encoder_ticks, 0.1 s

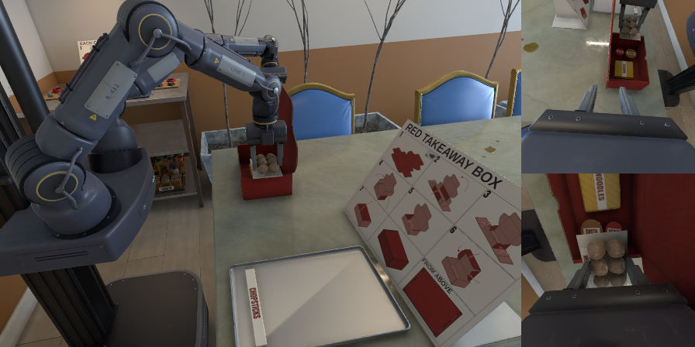R joints -34 56 -15 76 -7 58 -60, 528 8 126, 0 0 -100, 100 -4 0, 64. L joints 19 59 -17 32 -143 -103 65, 609 323 212, -3 -72 -69, -100 2 1, 40. Torso joints 495. Base. Camera 421 -770 571, 9 85 -52, 99 -14 -5
1667,2687,1880,2907,1971,2706,1371,64,2261,2722,1858,2409,423,875,2783,40,495,0,0,2048

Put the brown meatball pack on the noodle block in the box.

1618,2758,1899,2808,1980,2747,1430,61,2261,2722,1858,2409,423,875,2783,40,495,0,0,2048
